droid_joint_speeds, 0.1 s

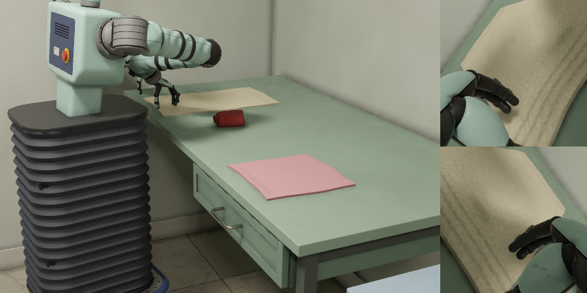R joints 84 12 -92 113 76 -122 160, 342 85 841, 5 0 -100, 100 7 5, 56, tips 13 5 104, 17 73 105, 3 74 105. L joints 29 95 -55 133 40 -36 66, 378 299 841, 4 -2 -100, -91 42 -5, 56, tips 13 -5 104, 18 -73 105, 3 -73 105. Torso joints 234. Base. Camera -652 -1872 1445, 50 80 -33, 85 -53 0

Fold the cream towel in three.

[-0.17, -0.01, -0.16, -0.11, -0.33, 0.19, -0.14, 0.44, 0.001, 0.019, 0.000, 0.000, 0.000, 0.000, 0.000, 0.000, 0.000, -0.21, -0.23, 0.00, -0.12, -0.34, -0.01, 0.09, 0.43, 0.001, -0.018, 0.001, 0.000, 0.000, 0.000, 0.000, 0.000, 0.000, 0.000, 0.000, 0.000, 0.00]
